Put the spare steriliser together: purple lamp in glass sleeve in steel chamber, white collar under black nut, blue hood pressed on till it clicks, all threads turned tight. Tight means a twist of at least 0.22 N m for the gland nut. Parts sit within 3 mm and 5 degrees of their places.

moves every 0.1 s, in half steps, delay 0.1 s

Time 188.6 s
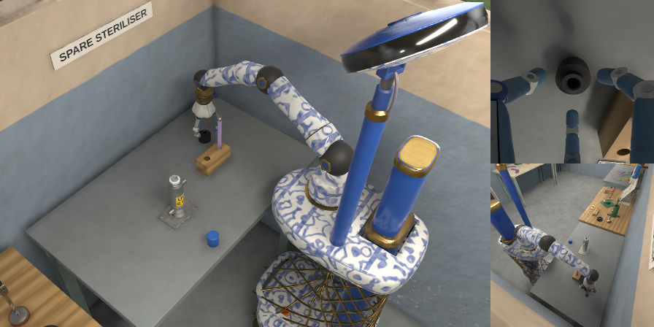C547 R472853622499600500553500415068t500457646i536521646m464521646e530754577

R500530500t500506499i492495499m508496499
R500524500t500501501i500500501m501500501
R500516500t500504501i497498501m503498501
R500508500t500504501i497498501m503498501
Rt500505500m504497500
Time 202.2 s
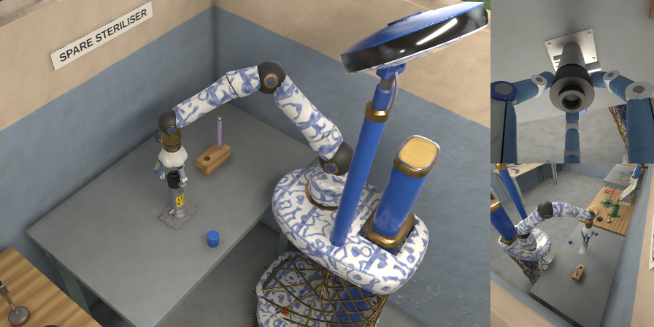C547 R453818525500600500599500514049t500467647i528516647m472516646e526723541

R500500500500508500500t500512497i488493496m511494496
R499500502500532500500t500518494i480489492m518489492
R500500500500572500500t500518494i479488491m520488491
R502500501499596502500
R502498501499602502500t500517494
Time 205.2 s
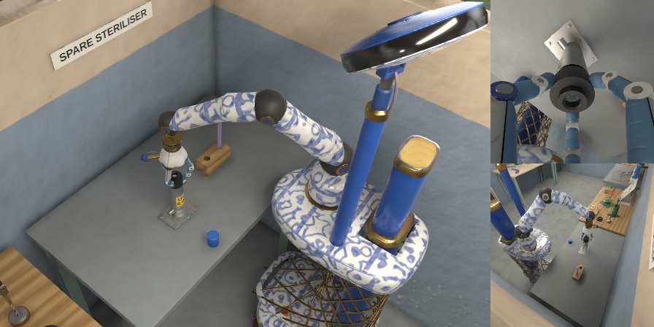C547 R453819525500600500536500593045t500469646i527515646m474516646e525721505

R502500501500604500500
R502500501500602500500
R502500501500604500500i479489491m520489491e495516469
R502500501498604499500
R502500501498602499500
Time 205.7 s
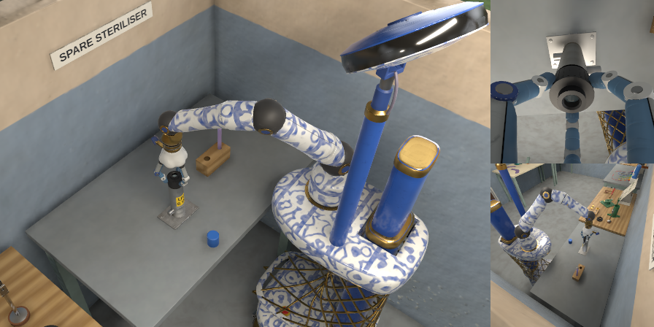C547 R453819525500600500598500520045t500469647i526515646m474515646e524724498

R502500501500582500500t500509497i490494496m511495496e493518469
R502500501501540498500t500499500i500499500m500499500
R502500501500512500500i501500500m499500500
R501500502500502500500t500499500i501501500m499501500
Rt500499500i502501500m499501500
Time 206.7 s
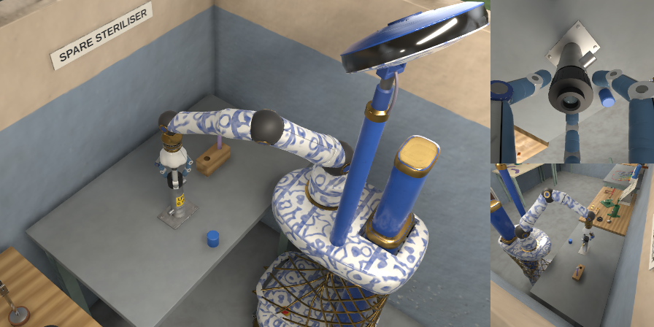C547 R453819525500600500593500464059t500462647i532518646m468518647e523727492

R500498500500412500500
R500498500500394500500
R500498500500394500500
R500500500500392500500
R500498500499392502500
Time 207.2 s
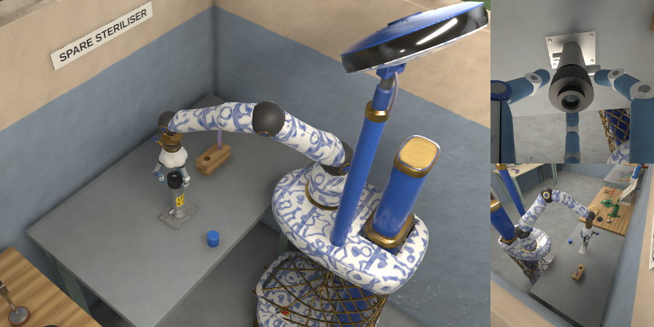C547 R453819525500600500593500538061t500461647i533519646m467520647e524724498

R502498501499392502500
R502498501502392501500
R500500500502390501500
R498500499500392500500e502496521
R499500502500394500500
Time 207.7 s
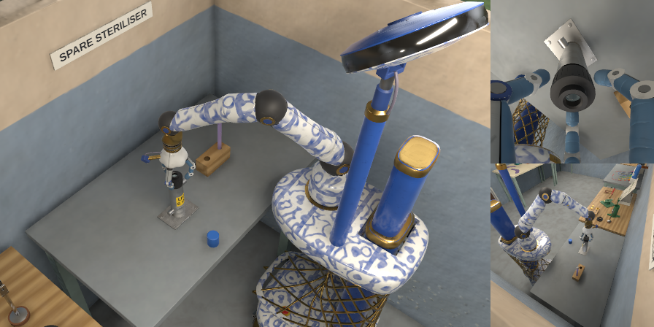C547 R453819525500600500514500599061t500461647i533519646m467520647e525721506

R500500500500392500500
R502498501500392500500
R500498500500392500500
R500500500501392498500
R500500500501392498500
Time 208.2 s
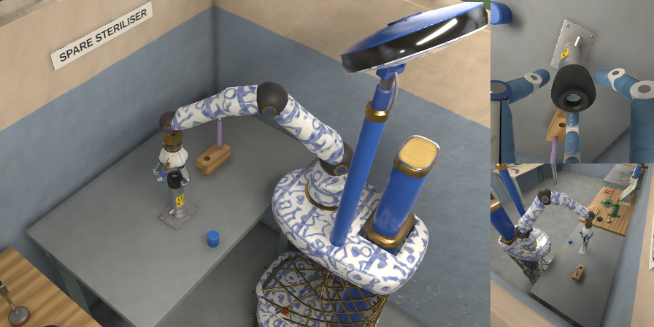C547 R453819525499600500422500563061t500461647i533519646m467520647e526719513

R500500500500392500500
R500498500500390500500
R500500500500392500500
R500500500500392500500
R500500500502392501500
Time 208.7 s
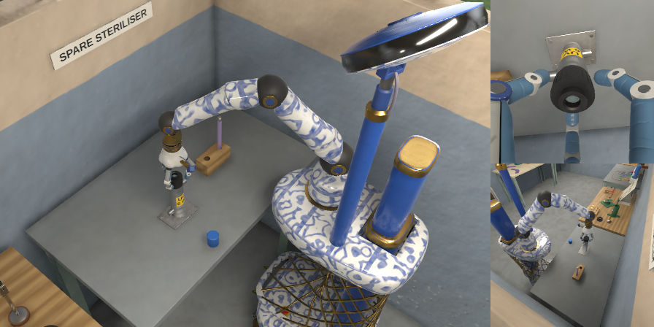C547 R453819525500600500406500465061t500461647i533519646m467520647e526719521

R500500500502392501500
R500500500500392500500e500502519
R500498500501392498500
R501498498501392498500
R502500501500392500500
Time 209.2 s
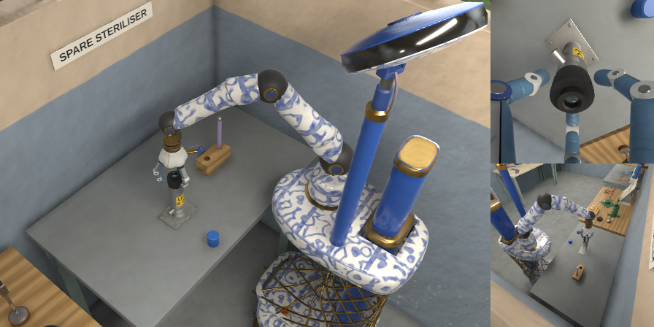C547 R453819525500600500483500402061t500461647i533519646m467520647e526719527

R501500502500392500500
R500500500502392501500
R500500500502392501500
R500500500500392500500t500503500i498499500m502498500
R500500500500390500500t500506500i496498500m504497500
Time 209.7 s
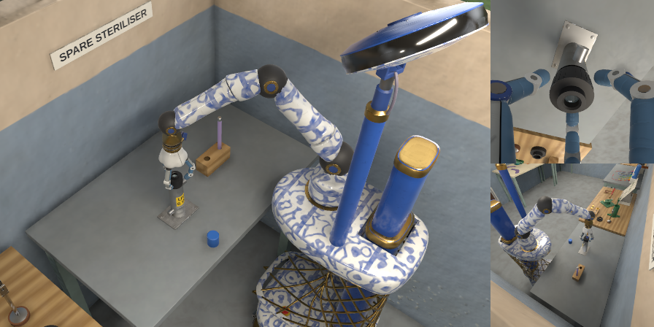C547 R453819525500600500575500434061t500461647i533519646m467520647e527721534

R500500500500400500500m504497500
R502500501500438500500t500506500i496498500m504498500
R500500500500480500500t500506500i496498500m504498500
Rt500501499i496498500m504498500
Rt500500499i496497500m501500500
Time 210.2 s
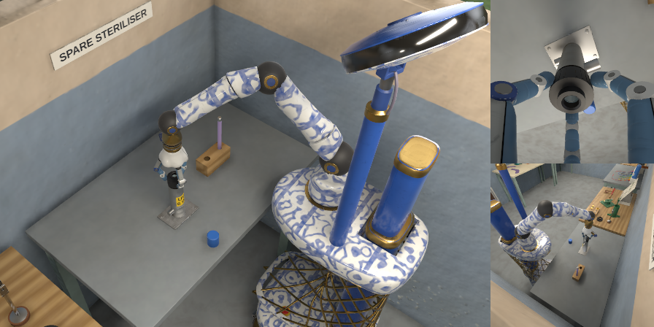C547 R453819525500600500600500499050t500468647i528517646m471516647e526723540

R502500501500502500500t500508498i493496498m507496498
R500500500500506500500t500515495i486492494m515491494
R500500500500518500500t500520493i480489491m521487490
R502498501500554500500
R502498499500588500500
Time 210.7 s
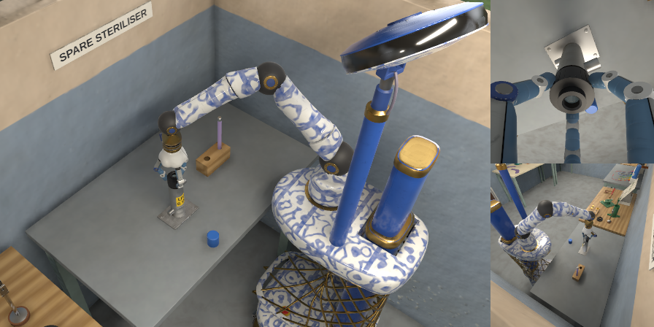C547 R453819525500600500600500492046t500469646i526515646m473516646e526723539

R502498499500602500500m519487491
R502498501500606500500
R502498501498606501500
R500498500498604501500
R500498500500606500500
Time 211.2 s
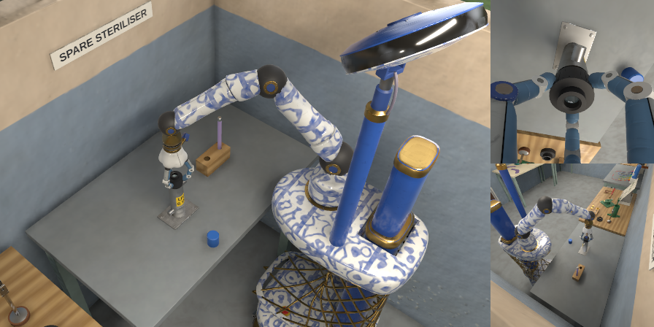C547 R453819525500600500553500415046t500469646i526515646m473516646e527720533

R502498501500606500500
R502498501498606499500e499494468
R502498501498606499500
R500498500500606500500
R502498501499606502500
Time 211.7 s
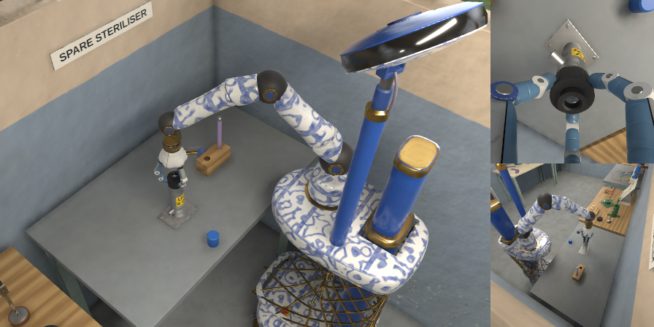C547 R453819525500600500456500410046t500470646i526516646m473516646e526719525

R502498501499606502500
R502498501500606500500
R500498500500606500500
R500498500500604500500t500516494i480488491m519485491
R502498501499606502500
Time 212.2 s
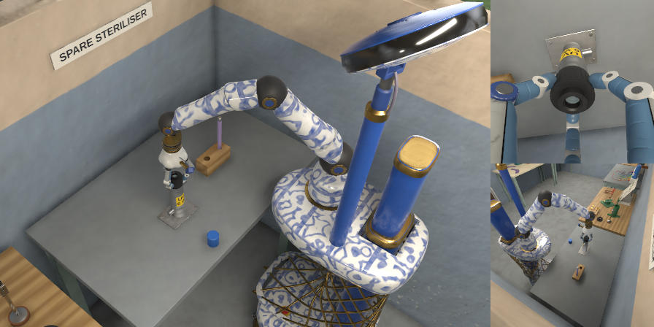C547 R453819525500600500401500489046t500470646i526516646m473516646e526719518

R502498501499608502500
R501498502500606500500
R501498502500604500500
R502498501500606500500
R502498501500606500500
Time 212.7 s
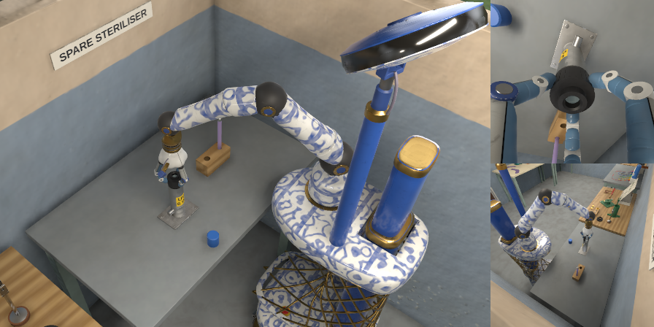C547 R453819525500600500438500579046t500470646i526515646m473516646e525720512

R504498501500606500500e497506468
R504498501500606500500
R502498501500608500500
R502498501500606500500
R504498501500604500500i479490491m517485491
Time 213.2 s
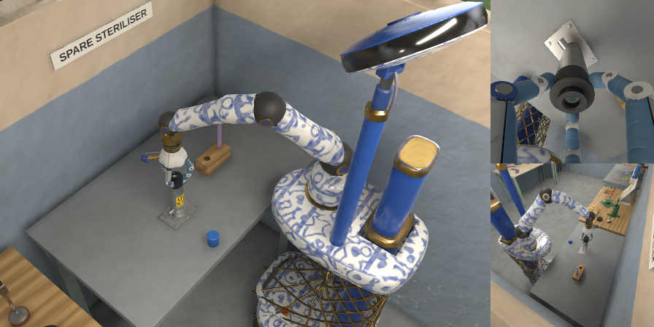C547 R453820525500600500535500594046t500469646i527515646m474516646e524722504

R504498501500604500500
R502500501500606500500
R502500501500604500500
R502498501500586500500
R502498501501568498500i477495491m516484492
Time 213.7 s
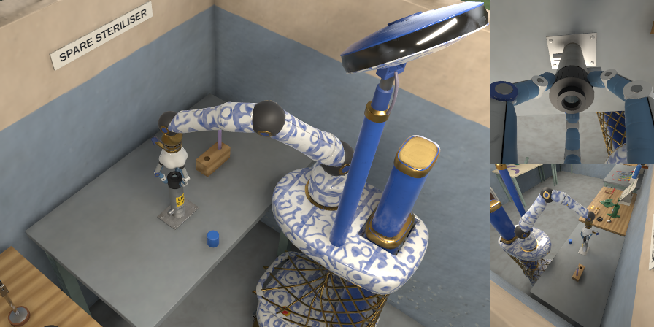C547 R453820525499600500598501522045t500469646i528512646m475516646e524725497

R502498501501552498500i476499491m514482492e495514482
R502498501500538500500i475501491m512479492
R504500501500528500500
R503500503500520500500i473503491m510476492
hold
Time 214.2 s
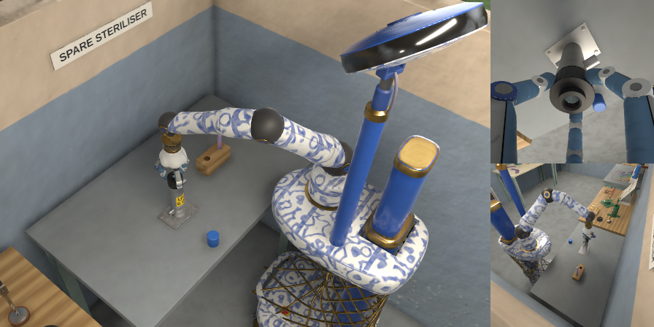C547 R453820525500600500598501479045t500469646i527509645m476520646e523727493

R501500498500506500500t500518494i476504492m511473490
Ri477505492
hold
Rt500514496i483501495m512481493
R499500496500500500500t500505499i494500499m504494499
R499500496500498500500t500499500i501500500m499500500
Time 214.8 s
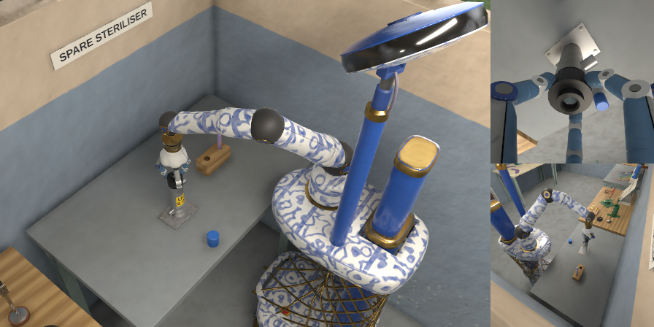C547 R453819526499600500597501475045t500469647i526510645m475520646e523727493

R501500498m499500500
R501500498t500498500i501501500m498500500
Rt500498500i501502500m497500500
Rt500495499i505505500m494502500
Rt500492499i508509500m492501500
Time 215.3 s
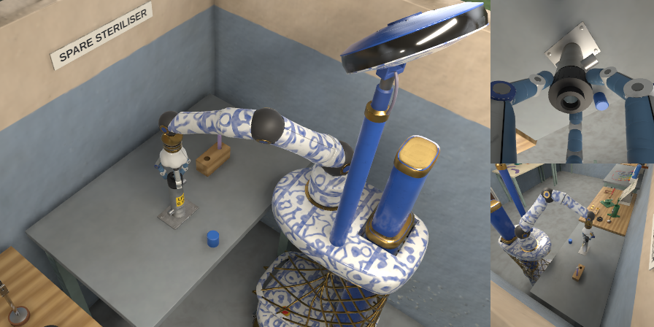C547 R453819525499600500597501476051t500465647i530510646m473521646e523727493

R500494500t500494500i507509501m493500500
R500486500i503506501m495499500
R501470502
R504454507499498504500m499499500
R513448521501494511500
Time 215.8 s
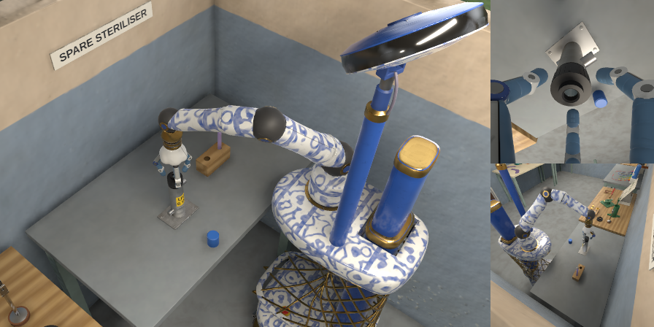C547 R453815525499600500597501476067t500459647i536520646m465521646e524726493

R522452536505492518500t500501500i499500500
R532462554507490525500t500507500i494497500m505496500
R538472566508488530500t500512500i489495500m510494500
R542480574512488531500t500512500i490494500m510494500
R542486575517488528500t500502500i498499500m502499500
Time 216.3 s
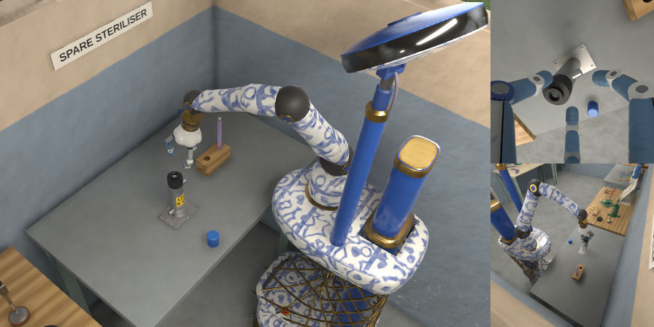C547 R460804539477597504596523485051t500467647i529517647m471517646e538712499

R543488580518488522500t500507498i492495498m508495498
R544490582518488516500t500503500i497499500m502499500
R545492585517488505500t500505499i495497499m505497499
R545494587512488493500t500499501i501501501m498501501
R539496585506488481500i501500501m500500501
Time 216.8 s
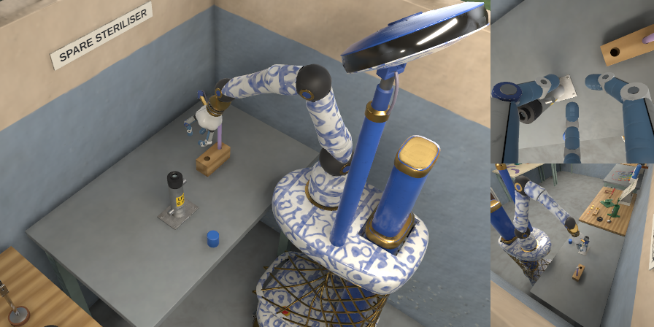C547 R472801562462591514592538502037t500474646i523513646m477513646e553703510

R538496583502488471500t500499501
R536498582497488468500
R536500580491488468500
R535504578488488469500
R532508573487488473500
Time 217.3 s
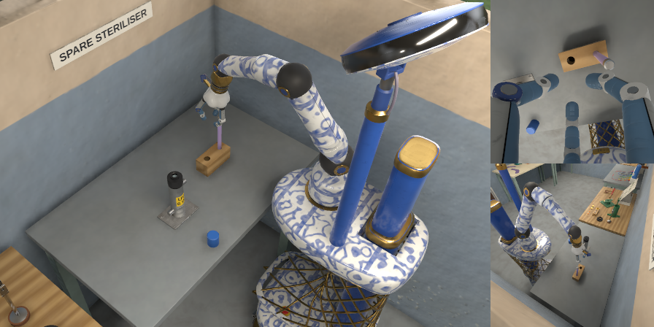C547 R483801584486599508598513513039t500473647i524513647m476514647e541708519

R525510556489492480500
R517510534491496487500
R509506517496498493500
hold
hold
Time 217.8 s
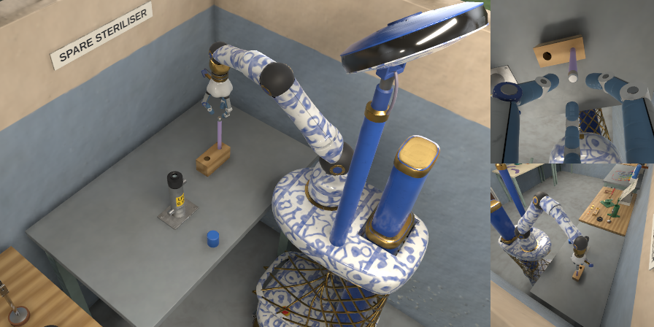C547 R488803595500600500598500518039t500473647i524513647m476513647e531716529

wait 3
R498498499
hold
hold
R500506500t500502500i498499500m501499500
R502516501t500502499i497499499m502499499
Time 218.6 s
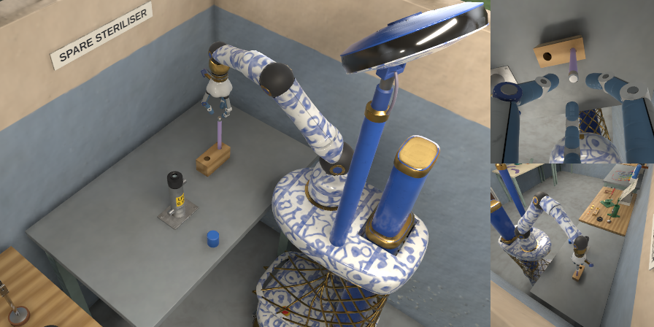C547 R488803595500600500598500518039t500473647i524513647m476513647e531716529

R502526501t500506498i493496498m507496498
R502532499t500504500i496498500m504498500
R501532498t500502499i497499499m502499499
R501526498t500505499i494497498m506497498
R500516500t500503501i497498501m503499501
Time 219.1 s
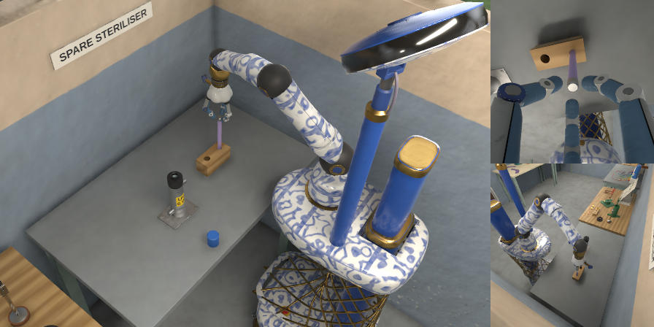C547 R488810595500600500598500518028t500478646i519511646m481511646e529718530

R500508500t500502501i498499501
R500504500t500502501i499499501m501499501
Rt500505500i496498500m504498500
Rm504497500
Rt500505500i496498500m504498500
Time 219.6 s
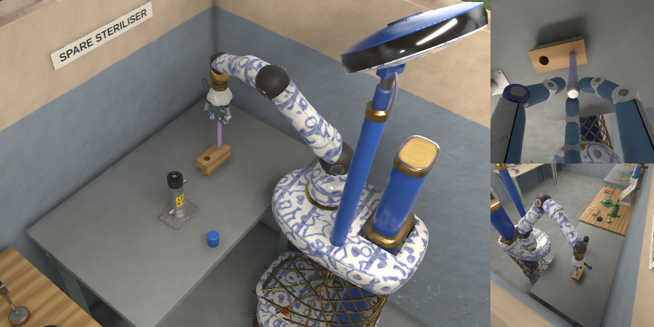C547 R488813595500600500598500518019t500483647i515509646m485509646e528718530

R500498500t500505500i496497500m504497500
R500490500t500502499i498498499m503498499e498500493
R500478500t500505497i492495496m508495496
R500458500t500509494i487492492m513493492
R502440501t500511494i486492491m513492491
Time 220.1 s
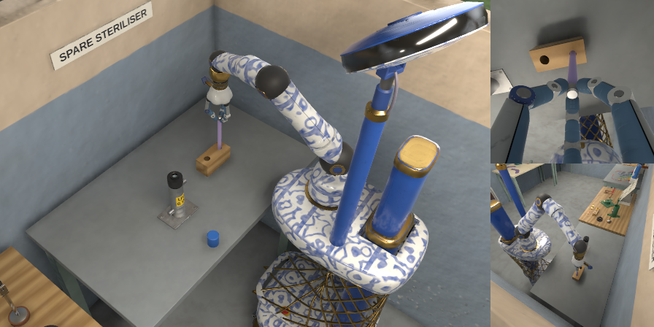C547 R488810595500600500598500518013t500486647i512507647m488507647e528718529

R502432499500498500500i487493492m513493492
R497426495500496500500t500510495m512493493
R491426483498492499500
R484426470498484499500
R477428453500476500500
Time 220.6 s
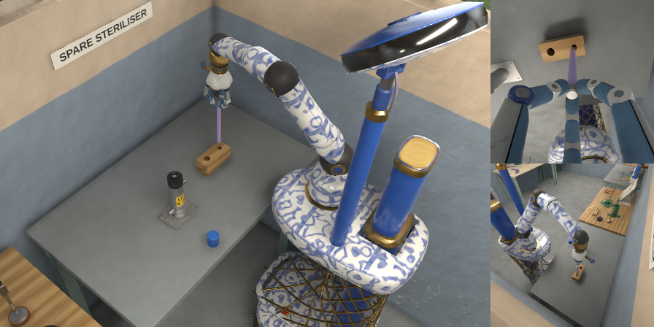C547 R487792593499600500598501522011t500487646i511507646m489507646e534713527

R471432439500470500500
R465436429501468498500
R462442426501468498500
R460448425498470499500
R461452421498468499500
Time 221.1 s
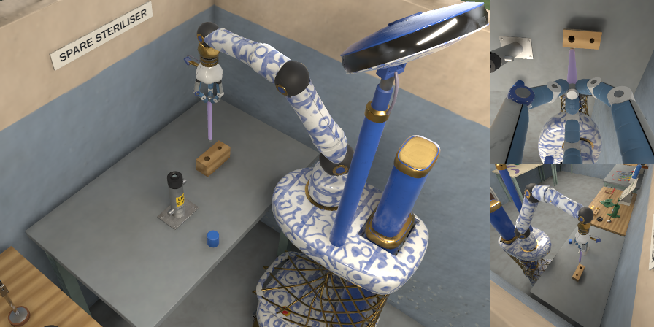C547 R479773576500600501588500547011t500487646i511507646m488507646e540708521

R458458418498468499500
R457462416498468499500
R455468413500468500500
R455474413500468500500
R456480411498468499500
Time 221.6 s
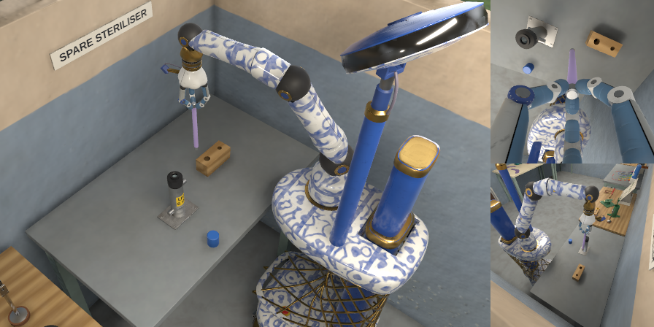C547 R467762553500600501570499572011t500487646i511507646m488507646e540709515

R456484411498470501500
R457488414498470501500
R461492423500472500500e469524478
R469496443500480500500e474522482
R482498463498488499500e484514491
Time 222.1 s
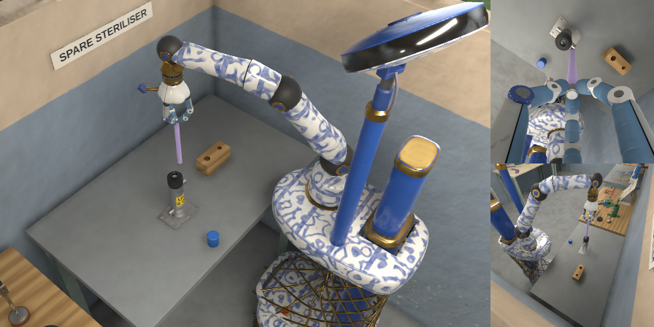C547 R456758530500600501546499589011t500487646i511507646m488507646e533713510

R494498486498494501500
hold
R500500500
hold
hold
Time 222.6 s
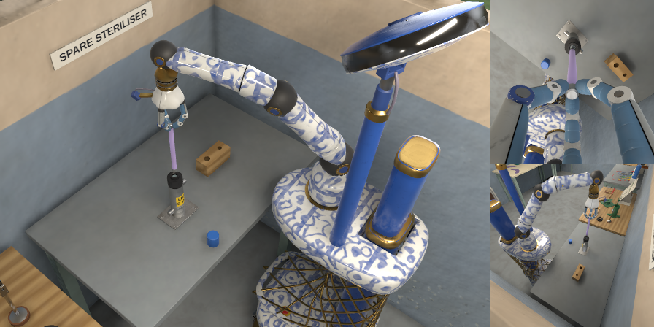C547 R453758525500600500541500591011t500487646i511507646m488507646e531715508

R500504500
R498510499
R498516501
R498520501
R500522500
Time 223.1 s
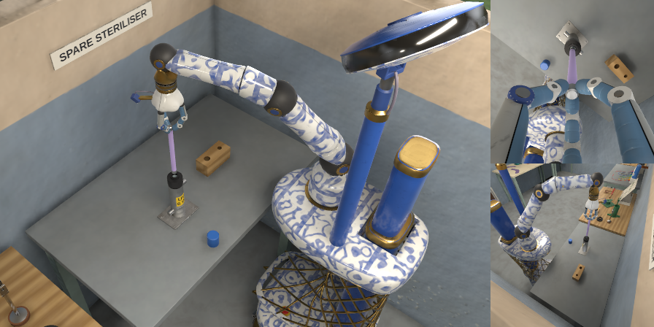C547 R453761525500600500541500591011t500487646i511507646m488507646e531715508

R500522500
R500520500
R500518500
R500514500
R502510501
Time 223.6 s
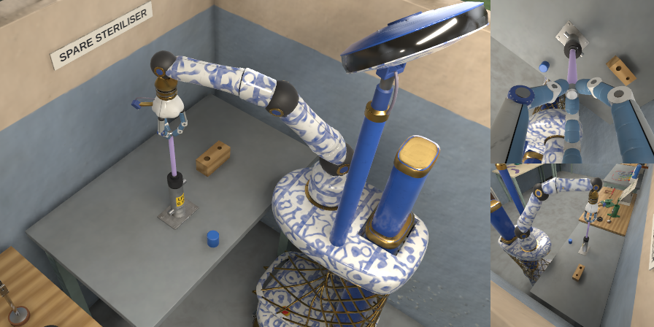C547 R452766525500600500541500591011t500487646i511507646m488507646e532715507

hold
R500500500
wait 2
Ri488492492m511493493
hold
R500506500
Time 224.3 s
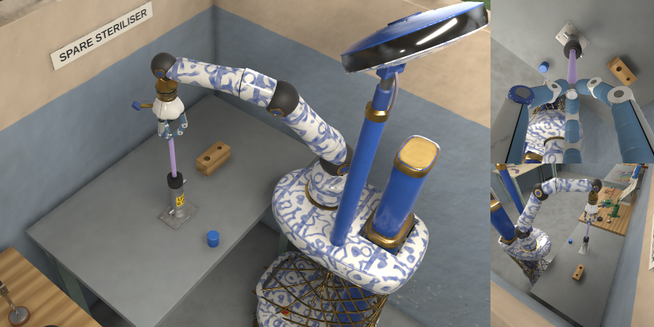C547 R453767525500600500541500591011t500487646i511507646m488507646e532714507

R500518500
R501536502
R501556502
R502570501
R502574501
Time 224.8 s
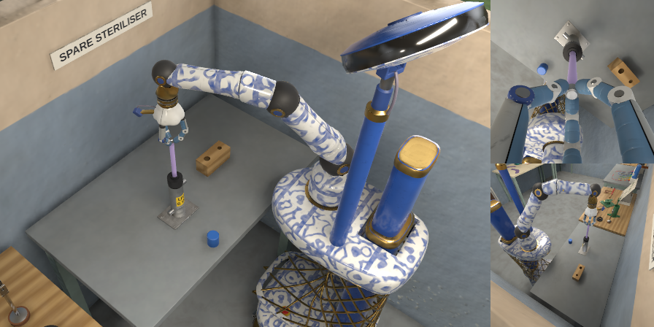C547 R453775525500600500541500591011t500487646i511506646m488507646e532714506

R499576502
R499582502
R500580500
R501576498
R502564501e485516487
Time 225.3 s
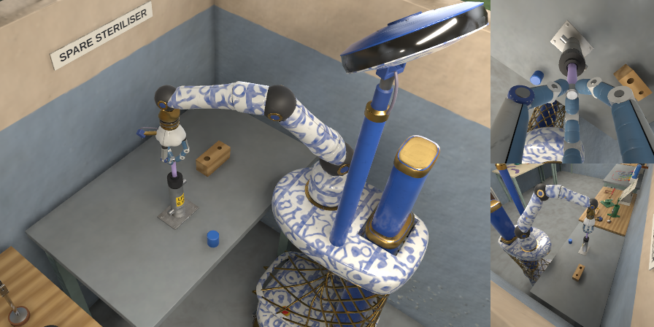C547 R453797525500600500541500591011t500487646i511506646m488507646e530717504

R500544500t500509496i489493494m510494495e488514490
R500526500t500504498i495497497m505497497
R502514501t500499500i501500500m499500500
R500506500t500499500
Rt500498500i501501500m499501500
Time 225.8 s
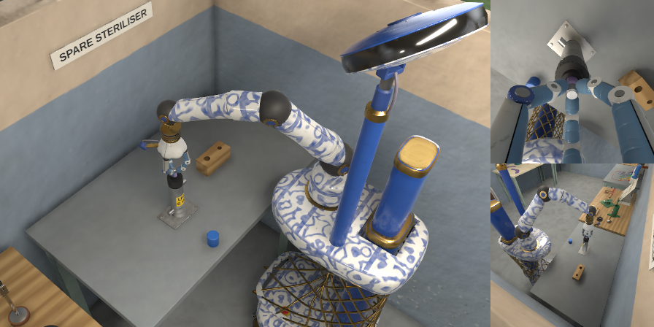C547 R453809525500600500541500591013t500486646i512507646m488507646e527720503

Rt500498500i501501500m498501500
Rt500496500i503502500m497502500
Rt500494500i506503500m494503500
R500498500t500498500i503501500m498501500
R502490501t500495500i506503500m495503500
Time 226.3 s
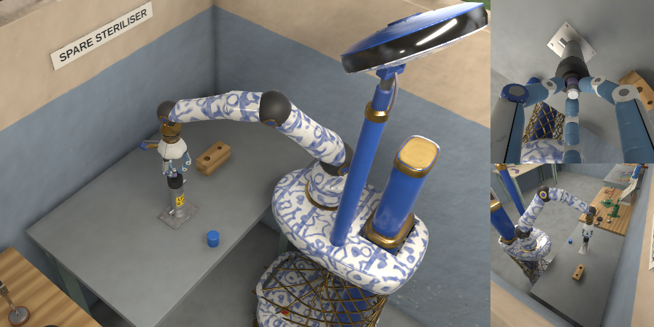C547 R453809525500600500541500591023t500480646i516510646m483509646e527720503

R502482499500498500500t500490500i509505500m491506500
R507470496501492504500t500485500i514508500m486508500
R513462491501484509500t500484500i514509500m486509500
R524464482502476513500
R532474476503472518500
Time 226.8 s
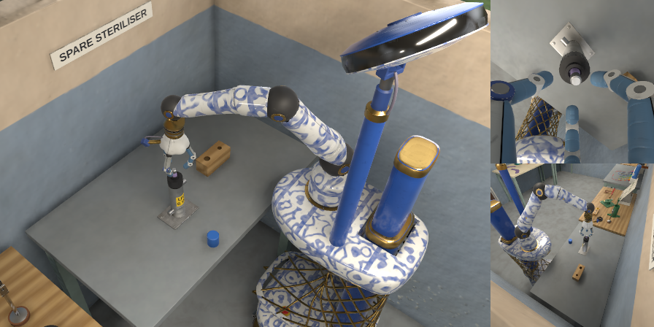C547 R455802524495600500533502594056t500463647i531518646m469518646e532715503

R537482474505468518500
R540490470505466518500
R540500470505466518500
R540508470505468518500
R540516470505468516500
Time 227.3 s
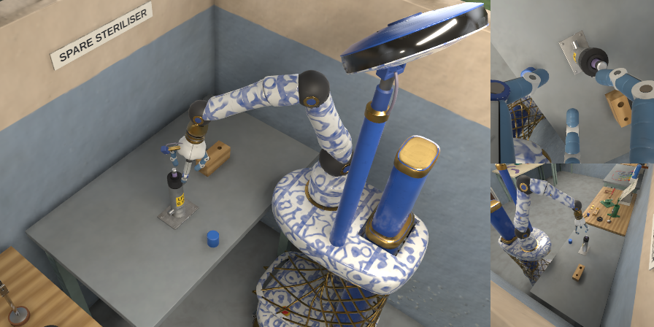C547 R465799516476597500502501600064t500460646i534520646m466520646e551704505

R538520472508468515500
R535524473509466513500
R536530471507464511500
R535534473508466507500
R535536475510466503500
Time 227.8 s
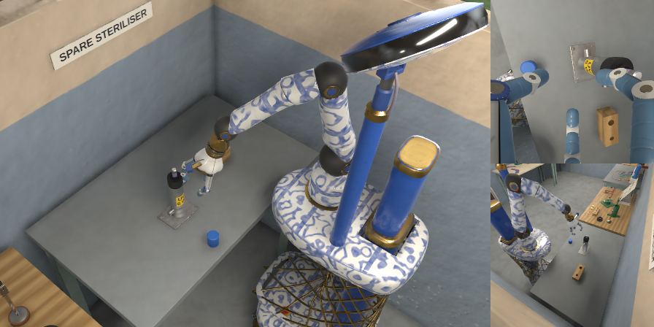C547 R474806508464593497471492595064t500460646i534520646m466520646e563700510

R532538476510464501500
R532540476510462501500
R530542478512464502500
R527544479512464502500
R525546478510464501500
